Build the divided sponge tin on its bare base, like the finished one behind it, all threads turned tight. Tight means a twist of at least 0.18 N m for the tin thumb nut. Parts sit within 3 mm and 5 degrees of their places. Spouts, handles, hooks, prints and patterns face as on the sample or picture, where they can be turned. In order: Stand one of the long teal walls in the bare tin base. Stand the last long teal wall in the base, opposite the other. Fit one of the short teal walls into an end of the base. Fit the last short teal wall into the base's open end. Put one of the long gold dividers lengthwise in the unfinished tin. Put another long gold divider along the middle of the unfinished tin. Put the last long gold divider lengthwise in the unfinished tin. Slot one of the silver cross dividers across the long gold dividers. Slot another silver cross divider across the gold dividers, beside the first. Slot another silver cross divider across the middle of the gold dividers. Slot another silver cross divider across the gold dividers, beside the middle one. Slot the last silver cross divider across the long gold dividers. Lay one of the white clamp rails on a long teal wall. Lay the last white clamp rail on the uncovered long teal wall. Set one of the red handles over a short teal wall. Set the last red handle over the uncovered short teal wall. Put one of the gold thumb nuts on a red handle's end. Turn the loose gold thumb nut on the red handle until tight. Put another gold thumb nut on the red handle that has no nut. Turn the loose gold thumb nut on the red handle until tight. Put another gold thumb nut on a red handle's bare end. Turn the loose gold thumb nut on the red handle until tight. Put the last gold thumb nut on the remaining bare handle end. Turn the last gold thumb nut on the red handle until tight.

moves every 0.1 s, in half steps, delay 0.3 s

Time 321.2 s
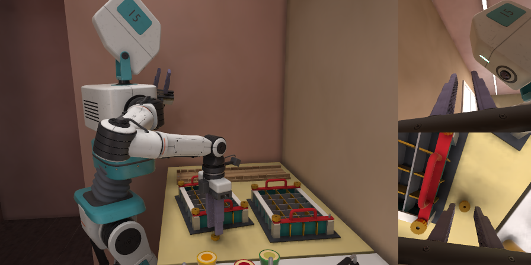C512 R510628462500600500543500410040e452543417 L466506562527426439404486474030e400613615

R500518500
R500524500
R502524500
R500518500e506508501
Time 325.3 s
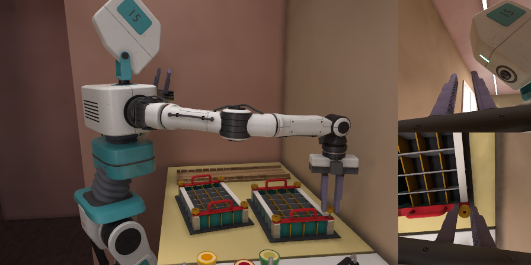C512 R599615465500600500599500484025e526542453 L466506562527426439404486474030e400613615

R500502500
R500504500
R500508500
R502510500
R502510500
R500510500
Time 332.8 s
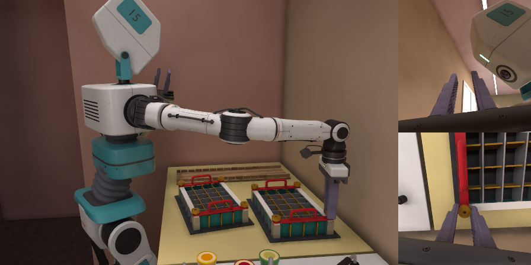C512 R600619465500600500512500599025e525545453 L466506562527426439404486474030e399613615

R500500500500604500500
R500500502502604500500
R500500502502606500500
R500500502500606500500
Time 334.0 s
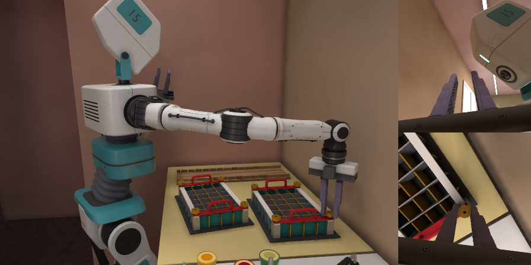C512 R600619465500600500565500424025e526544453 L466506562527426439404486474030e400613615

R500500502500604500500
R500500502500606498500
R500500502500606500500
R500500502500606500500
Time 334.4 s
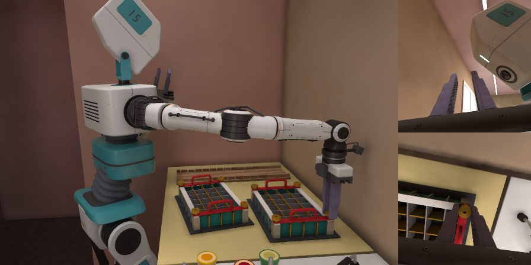C512 R600619465500600500491500400025e526544453 L466506562527426439404486474030e400613615

R500500502500606500500
R500500502500606500500
R500500502500606500500
R500500502500606500500
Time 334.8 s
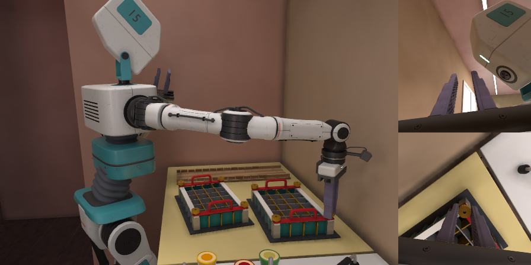C512 R600619465500600500422500437025e526544453 L466506562527426439404486474030e400613615

R500500502500606500500
R500500502500606500500
R500500502500604500500
R500500502500604500500e502494500
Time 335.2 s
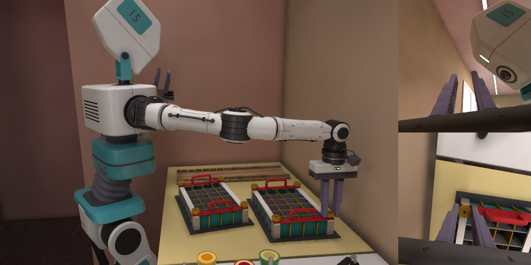C512 R600619465500600500401500512025e526544453 L466506562527426439404486474030e400613615

R500500502500598500510
R500500502500560500500
R500500502500510500500
R500500500500456500500
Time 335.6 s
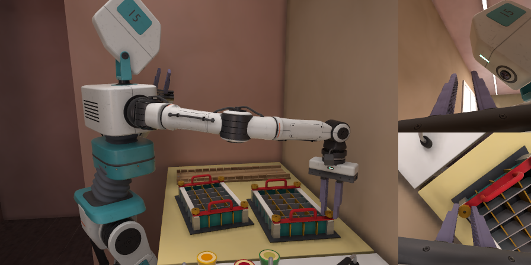C512 R600619465500600500437500578025e526543453 L466506562527426439404486474030e400613615

R501500496500416500500
R501500496500398500500
R500500498500396500500
R500500500500396500500
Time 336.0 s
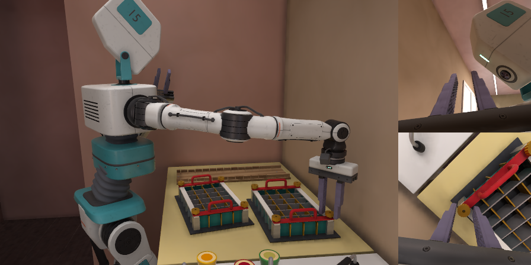C512 R600619465500600500420500560035e526544453 L466506562527425439404486474030e400613615

R500500500500394498500
R500500500500394498500
R500500500498396500500
R500500500498396500500
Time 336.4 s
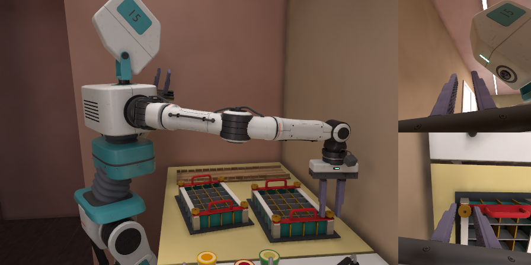C512 R600619465500600500401500485035e526544453 L466506562527425439404486474030e400613615

R500502500500396500500
R500500498500396500500
R500500500500394500500e504492501
R500500500500394500500
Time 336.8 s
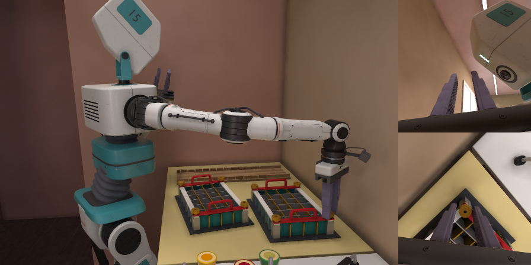C512 R600620465500600500449500414035e526544453 L466506562527426439404486474030e400613615

R500500500500396500500
R500500500500396500500
R500500500500396500500
R500500500500396500500
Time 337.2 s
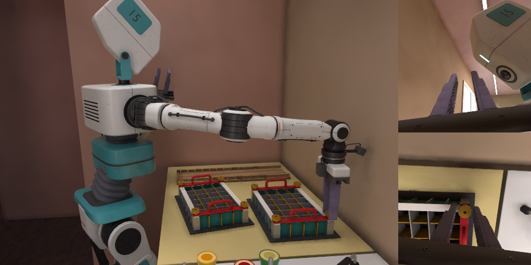C512 R600620465500600500516500401035e526543453 L466506562527425439404486474030e400613615

R500500500500396500500
R500500500500394500500
R500500500500394500500
R500500500500396500500
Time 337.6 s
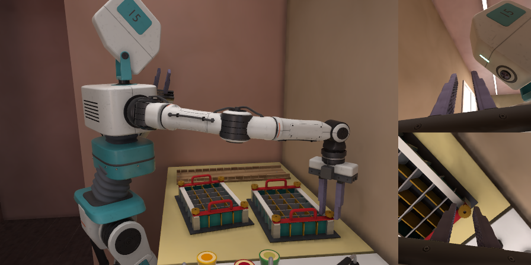C512 R600620465500600500581500442035e526544453 L466506562527426439404486474030e400613615

R500500500500396500500
R500500500500396500500
R500500500500396500500
R500500500498396500500
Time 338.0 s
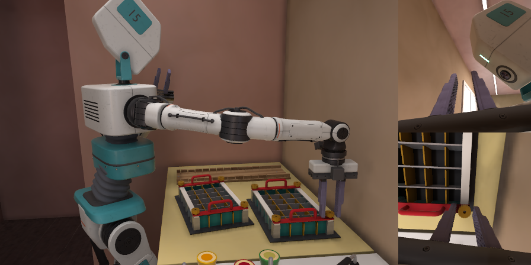C512 R600620465500600500599500517035e526544453 L466506562527426439404486474030e400613615

R500500502498394500500
R500500500500394500500
R500500500500402502483e503494505
R500500500500436502500
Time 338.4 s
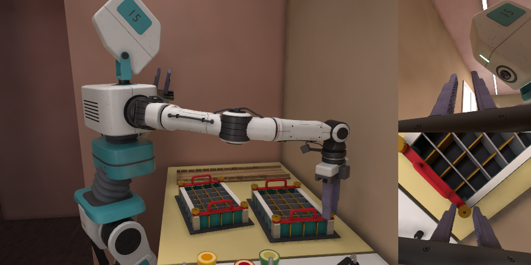C512 R600619465501600500557500582035e525545453 L466506562527426439404486474030e400613615

R502498502500474500500
R500500500
hold
hold
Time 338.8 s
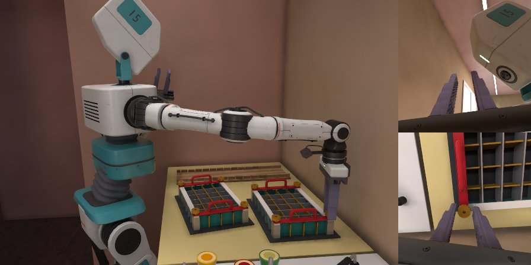C512 R600619465500600500512500599026e526544453 L466506562527425439404486474030e400613615

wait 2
R500500500500544500490
R500502500500588500500
R500502500500604500500
R500500500500604500500
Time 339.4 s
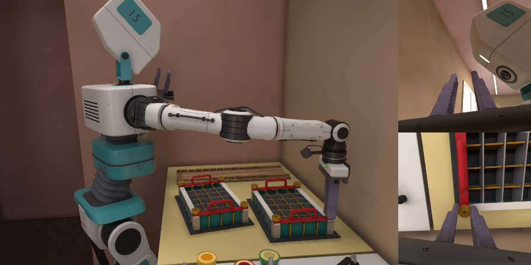C512 R600619465500600500516500599025e526544453 L466506562527426439404486474030e400613615

R500500500500606500500
R500502500500606500500
R500500500500606500500
R500500500500606500500
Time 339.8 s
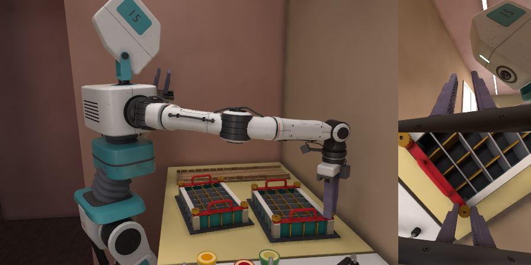C512 R600619465500600500580500559025e526544453 L466506562527426439404486474030e400613615

R500500500500606500500
R500500500500606500500
R500502500500606500500e500494500
R500502500500606500500
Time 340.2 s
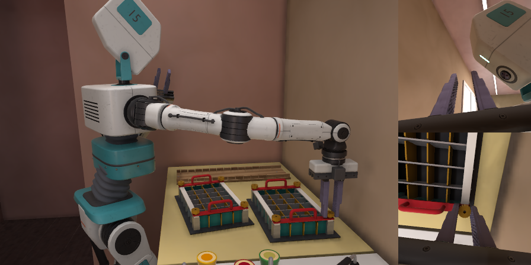C512 R600619465500600500599500484025e526544453 L466506562527426439404486474030e400613615

R500502500500606500500
R500500500500606500500
R500500500500606500500
R500502500500606500500
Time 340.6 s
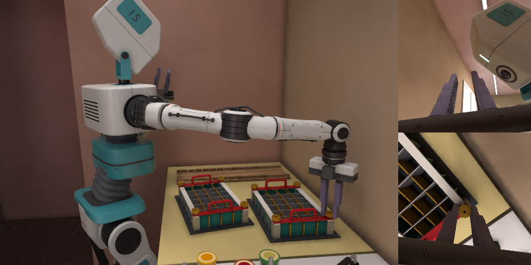C512 R600620465500600500557500418025e526544453 L466506562527425439404486474030e399613615

R500502500500606500500
R500502500500606500500
R500502500500606500500
R500500500500606500500
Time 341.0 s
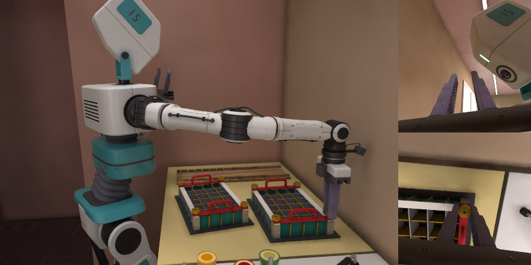C512 R600620465500600500471500404025e526544453 L466506562527425439404486474030e400613615

R500502500500606500500
R500502500500604500500
R500500500500604500500e504492501
R500500500500606500500
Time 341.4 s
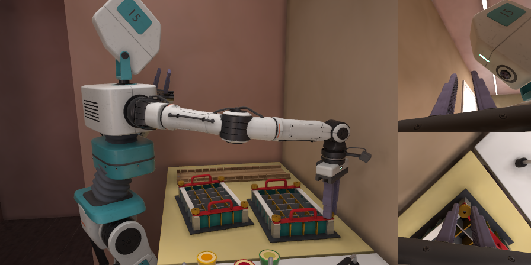C512 R600620465500600500416500445025e526544453 L466506562527425439404486474030e400613615

R500500500500606500500
R500502500500606500500
R500502500500606500500
R500502500500598500510
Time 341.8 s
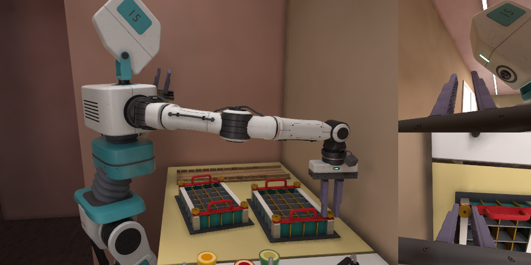C512 R600620465500600500402500521025e526543453 L466506562527425439404486474030e400613615

R500502500500560500500
R500500500500510500500
R500500500500456500500
R500500500500414500500
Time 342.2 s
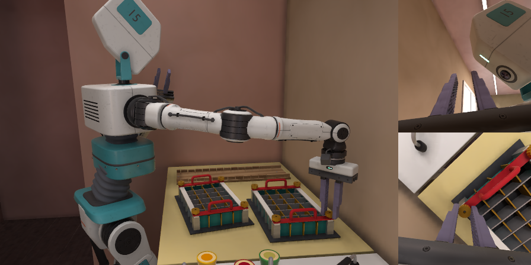C512 R600620465500600500442500581025e526544453 L466506562527425439404486474030e400613615

R500500500500398500500
R500500500500396500500
R500500500500396500500
R500500500500394500500
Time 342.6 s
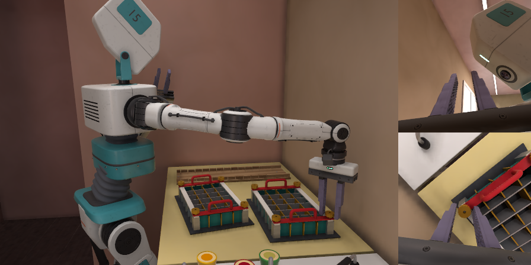C512 R600620465500600500414500552035e526544453 L466506562527426439404486474030e400613615

R500500500500394500500
R500500500500396500500
R500500500500396500500
R500500500500396500500e502492500
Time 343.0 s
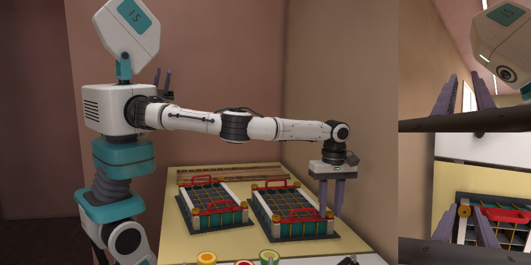C512 R600620465500600500403500475035e526544453 L466506562527426439404486474030e400613615

R500500500500396500500
R502500500500394500500
R500502500500394500500
R500500500500396500500
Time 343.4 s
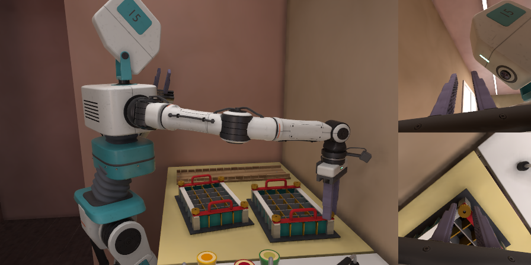C512 R600620465500600500449500414035e526543453 L466506562527426439404486474030e400613615

R500500498500396500500
R500500500500396500500
R500500500500396500500
R500500500500396500500
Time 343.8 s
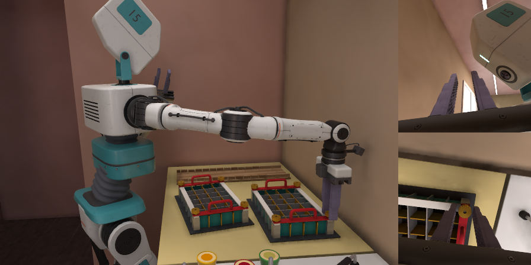C512 R600620465500600500525500403035e526544454 L466506562527426439404486474030e400613615

R500500500500394500500
R500500500500394500500
R500500500500396500500
R500500500500396500500
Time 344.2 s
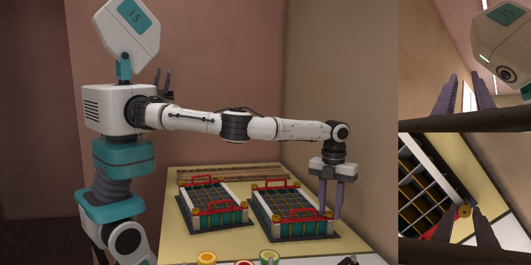C512 R600620465500600500586500450035e526544453 L466506562527426439404486474030e400613615

R500500500500396500500
R500500500500396500500
R500500500500394500500
R500500500500394502500e501492504
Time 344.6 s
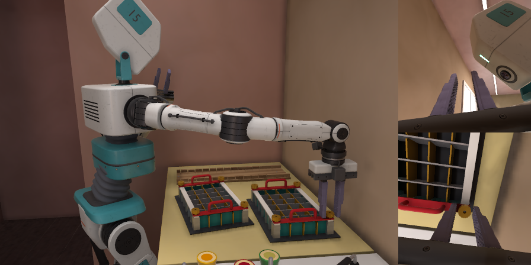C512 R600620465500600500597500526035e526545453 L466506562527426439404486474030e400613615

R500500500500396502500
R502498502500402500484
R500500500500436500500
R500500498500474500500
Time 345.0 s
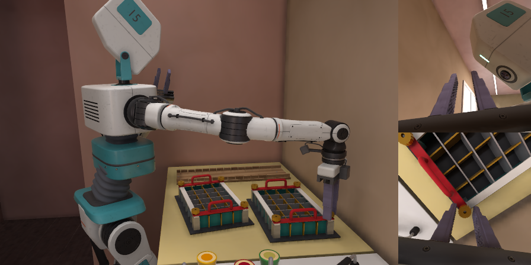C512 R600620465500600500549500587035e526544453 L466506562527426439404486474030e400613615

hold
hold
hold
hold
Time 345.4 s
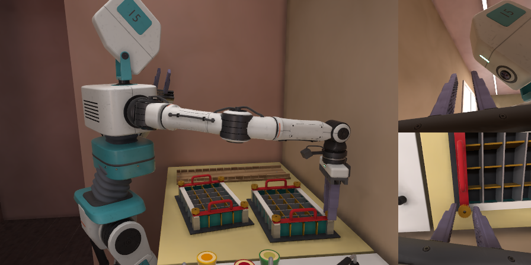C512 R600620465500600500512500599026e526544454 L466506562527426439404486474030e400613615

hold
R500500500500544500490
R500500500500588500500
R500500500500604500500
R500500500500606500500
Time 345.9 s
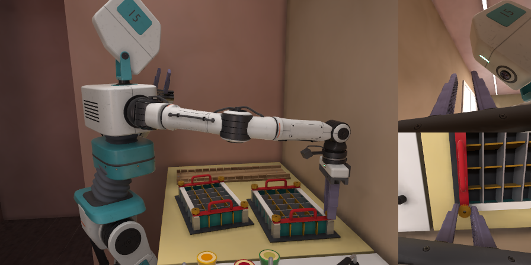C512 R600620465500600500525500597025e526544453 L466506562527426439404486474030e400613615

R500500500500606500500
R500500500500606500500
R500500500500606500500
R500500500500606500500
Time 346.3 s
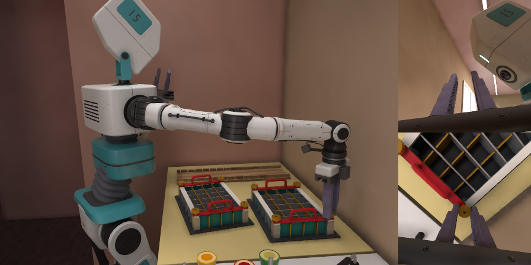C512 R600620465500600500586500551025e526544453 L466506562527426439404486474030e400613615

R500500500500606500500
R500500500500606500500
R500500500500606500500
R500500500500606500500e502492500
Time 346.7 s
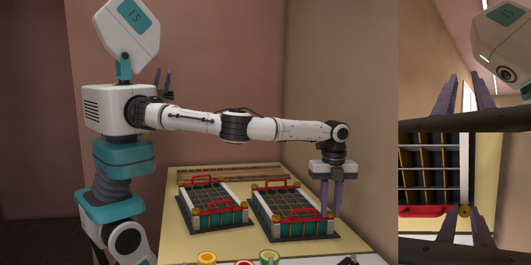C512 R600620465500600500596500473025e526544453 L466506562527426439404486474030e400613615

R500500500500606500500
R500500500500606500500
R500500500500606500500
R500500500500606500500
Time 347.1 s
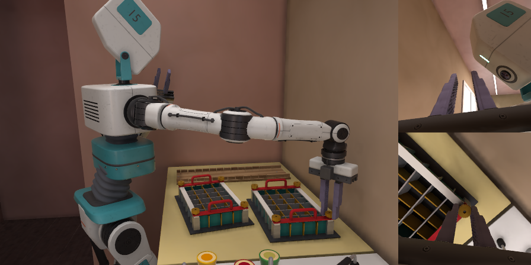C512 R600620465500600500548500412025e526544453 L466506562527425439404486474030e400613615

R500500500500606500500
R500500500500606500500
R500500500500606500500
R500500500500606500500
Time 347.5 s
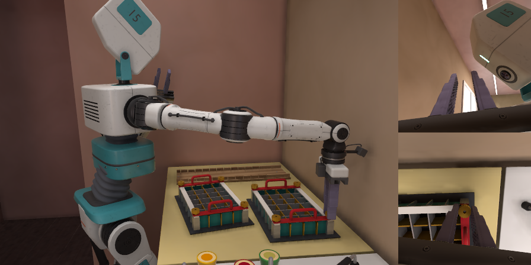C512 R600620465500600500471500404025e526544453 L466506562527425439404486474030e400613615

R500500500500606500500
R500500500500606500500
R500500500500606500500
R500500500500606498500
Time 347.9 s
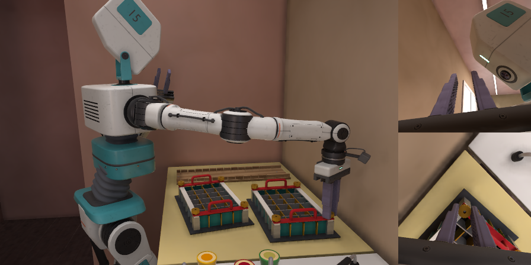C512 R600620465500600500411500454025e526544453 L466506562527426439404486474030e400613615

R500500500500606498500e501494496
R500500500500606500500
R500500500500606498500
R500500500500598498510
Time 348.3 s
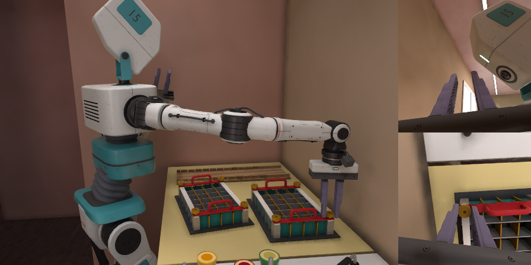C512 R600620465500600500405500532025e526544454 L466506562527426439404486474030e400613615

R500500500500558500500
R500500500500510500500
R500500500500454498500
R500500500500412498500
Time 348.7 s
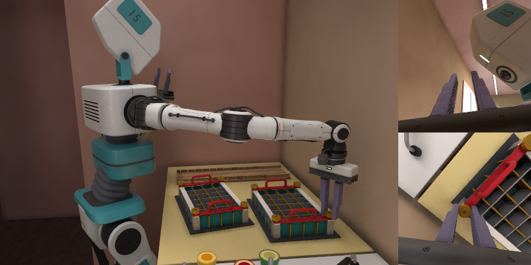C512 R600620465499600500444500583035e526544454 L466506562527426439404486474030e400613615

R500500500500396500500
R500500500500392500500
R500500500500392500500
R500500498498392500500
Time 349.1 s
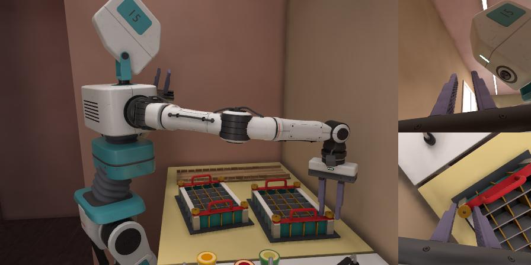C512 R599620465500600500410500543035e526544453 L466506562527426439404486474030e400613615

R500500500500392500500
R500500502500392500500e502496500
R500500500500392500500
R500500500500392500500
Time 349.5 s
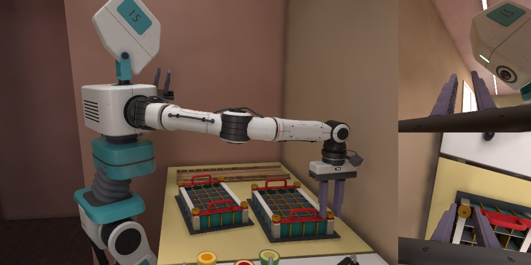C512 R600620465500600500407500463035e526544453 L466506562527426439404486474030e400613615

R500502498500392500500
R500500500500392500500
R500500500500392500500
R500500500500392500500
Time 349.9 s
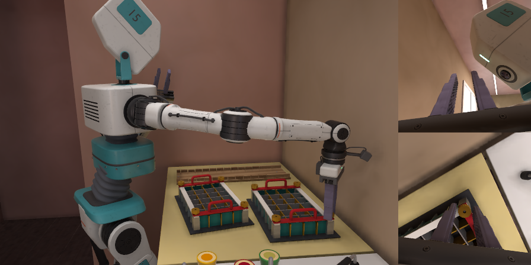C512 R599620465500600500463500407035e526544453 L466506562527425439404486474030e400613615

R500500500500392500500
R500500500500392500500
R500500500500392500500
R502500500500392500500e500494500
